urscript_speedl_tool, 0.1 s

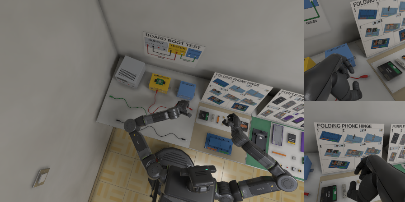R 521 1197 197, -34 87 36, 72 0 69, 9, tips 18 30 106, 18 64 108, 6 43 74, -10 40 66, -21 39 60. L 277 1291 284, 42 90 -15, -35 0 -94, 12, tips 17 -27 106, 18 -64 106, 6 -44 73, -10 -41 66, -21 -39 59. Base. Camera 1416, 0 97 26, 100 0 0

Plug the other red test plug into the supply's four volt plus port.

speedl(in_tool([0.000, 0.000, 0.000, 0.00, 0.00, 0.00]), a=5) # right
rq_move(230) # right
set_thumb([0.000, 0.000, 0.000]) # right
set_index([0.000, 0.000, 0.000]) # right
set_middle([0.000, 0.000, 0.000]) # right
set_ring([0.000, 0.000, 0.000]) # right
set_little([0.000, 0.000, 0.000]) # right
speedl(in_tool([0.022, -0.100, 0.183, -0.23, -0.04, 0.42]), a=5) # left
rq_move(239) # left
set_thumb([0.003, -0.043, -0.018]) # left
set_index([0.011, 0.056, -0.022]) # left
set_middle([0.000, 0.003, -0.021]) # left
set_ring([0.000, 0.001, -0.017]) # left
set_little([-0.002, -0.001, -0.012]) # left
set_base([0.000, 0.000, 0.00])
